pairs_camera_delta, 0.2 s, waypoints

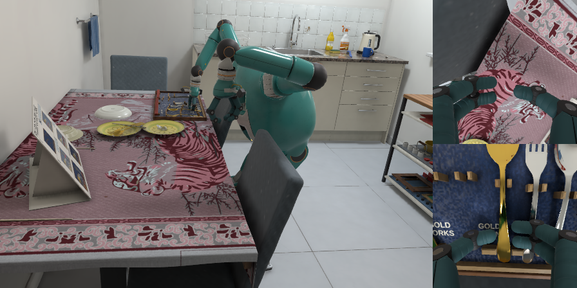R -149 -206 2233, -15 93 32, -18 -35 92, 22, tips 0 -20 130, 12 18 131, -12 19 130. L 23 -73 1226, -6 92 39, -79 20 -58, 21, tips 0 20 130, 12 -18 130, -12 -18 130. Base. Camera 690, 6 -92 -38

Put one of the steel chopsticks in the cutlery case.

R: position x=+0 y=-3 z=-1 grip=+1 thumb thumb_x=+0 thumb_y=+0 thumb_z=+0 index index_x=+0 index_y=+0 index_z=+0 middle middle_x=+0 middle_y=+0 middle_z=+0 | L: grip=+1 thumb thumb_x=+0 thumb_y=+1 thumb_z=+0 index index_x=+0 index_y=+0 index_z=+0 middle middle_x=+0 middle_y=+0 middle_z=+0 | base forward=+0 left=+0 turn_left=+0.0
